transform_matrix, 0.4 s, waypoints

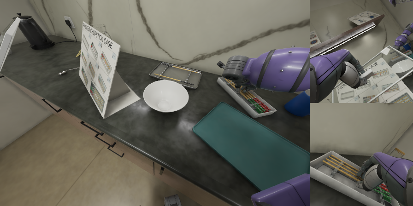R 452 -541 204, 4 -30 -95, -6 -95 29, 13, tips 14 33 125, 24 61 125, 7 61 125, -10 40 66. L 538 280 482, 24 -61 -76, -27 71 -65, 7, tips 16 -33 125, 21 -55 125, 4 -55 125, -12 -53 121. Base. Head -14 49. Camera 180 -19 555, 64 -16 -75, -25 -97 0
right matrix: 0.997 -0.060 0.044 0.452 -0.044 -0.954 -0.296 -0.541 0.060 0.294 -0.954 0.204; gripper: 0.013; thumb: 0.014 0.033 0.125; index: 0.024 0.061 0.125; middle: 0.007 0.061 0.125; ring: -0.010 0.040 0.066
left matrix: -0.933 -0.273 0.235 0.538 -0.360 0.709 -0.606 0.280 -0.002 -0.650 -0.760 0.482; gripper: 0.007; thumb: 0.016 -0.033 0.125; index: 0.021 -0.055 0.125; middle: 0.004 -0.055 0.125; ring: -0.012 -0.053 0.121
base: 0.000 0.000 0.000
head: -0.251 0.851

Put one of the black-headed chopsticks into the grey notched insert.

right matrix: 0.998 0.008 0.061 0.469 0.025 -0.961 -0.274 -0.545 0.056 0.275 -0.960 0.249; thumb: 0.015 0.033 0.125; index: 0.024 0.060 0.125; middle: 0.007 0.060 0.125
left gripper: 0.000; thumb: 0.015 -0.049 0.120; index: 0.020 -0.046 0.122; middle: 0.004 -0.052 0.124; ring: -0.012 -0.052 0.120
head: -0.249 0.851
